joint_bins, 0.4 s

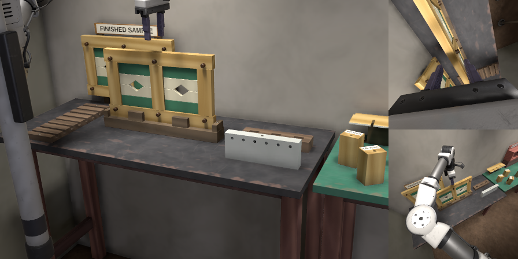R joints -35 112 87 78 73 97 59, 819 -59 339, 5 4 -100, -97 23 -4, 50. Torso joints 671. Base. Camera -528 -890 630, 82 43 -37, 45 -89 -4

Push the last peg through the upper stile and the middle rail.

131 122 134 120 122 126 93 117 128 128 128 128
